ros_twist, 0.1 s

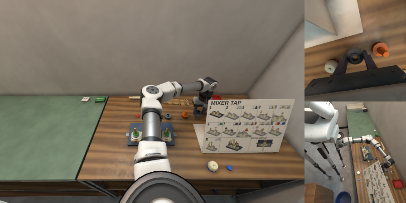R 800 -193 850, -7 -1 -100, -17 98 0, 46. Base. Head 11 45. Camera 250 15 1448, 70 14 -70, 20 -98 0

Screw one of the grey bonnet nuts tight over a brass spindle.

twist: {linear: {x: -0.004, y: 0.163, z: 0.159}, angular: {x: 0.03, y: 0.00, z: -0.37}}
gripper: {position: 0.036}
cmd_vel: {linear: {x: 0.000, y: 0.000}, angular: {z: 0.00}}
head: {pan: 0.00, tilt: 0.00}
